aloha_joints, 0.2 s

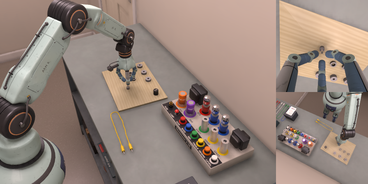R joints -26 43 85 -3 46 -42, 513 251 66, 1 0 -100, 35 94 1, 19, tips 0 -18 146, 15 9 146, -15 9 146. Torso joints 308. Base. Camera 84 -777 951, 32 68 -66, 89 -46 -4
[-0.447, 0.758, 1.489, -0.056, 0.804, -0.734, 0.13, 0.000, -0.018, 0.146, 0.015, 0.009, 0.146, -0.015, 0.009, 0.146, 0.308, 0.000, 0.000, 0.000]

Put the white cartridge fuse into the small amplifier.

[-0.446, 0.777, 1.488, -0.055, 0.785, -0.735, 0.13, 0.000, -0.017, 0.146, 0.015, 0.009, 0.146, -0.015, 0.009, 0.146, 0.308, 0.000, 0.000, 0.000]
